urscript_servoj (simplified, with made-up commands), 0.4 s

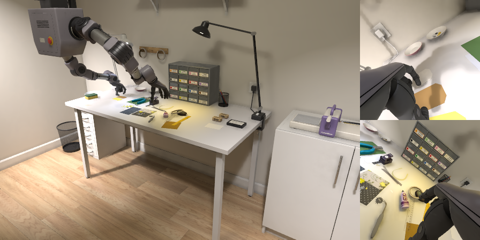R joints -47 71 119 11 -32 61, 350 -445 166, 0 0 -100, 100 0 0, 96, tips 15 -12 123, 26 105 124, 5 106 125, -16 106 122, -40 102 103. L joints 25 -6 50 -16 -39 21, 618 213 20, 1 -6 -100, -98 -18 0, 29, tips 15 -16 111, 24 -76 111, 5 -43 74, -11 -40 65, -27 -37 58. Torso joints 615. Base. Camera -914 -1530 675, 75 54 -37, 58 -81 -1
right: servoj([-0.8173, 1.2311, 2.0827, 0.1922, -0.5565, 1.0651])
right: rq_move(0)
right: set_thumb([0.015, -0.012, 0.123])
right: set_index([0.026, 0.105, 0.124])
right: set_middle([0.005, 0.106, 0.125])
right: set_ring([-0.016, 0.106, 0.122])
right: set_little([-0.040, 0.102, 0.103])
left: servoj([0.4415, -0.1128, 0.8700, -0.2745, -0.6832, 0.3693])
left: rq_move(178)
left: set_thumb([0.015, -0.016, 0.111])
left: set_index([0.024, -0.076, 0.111])
left: set_middle([0.005, -0.043, 0.074])
left: set_ring([-0.011, -0.040, 0.065])
left: set_little([-0.027, -0.037, 0.058])
set_torso([0.615])
set_base([0.000, 0.000, 0.0000])

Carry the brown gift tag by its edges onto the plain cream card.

right: servoj([-0.8173, 1.2317, 2.0824, 0.1932, -0.5557, 1.0651])
left: servoj([0.4482, -0.1144, 0.8413, -0.2855, -0.6597, 0.3826])
left: rq_move(174)
left: set_thumb([0.016, -0.015, 0.109])
left: set_index([0.024, -0.078, 0.111])
left: set_middle([0.005, -0.043, 0.075])
left: set_ring([-0.011, -0.040, 0.066])
left: set_little([-0.027, -0.038, 0.059])
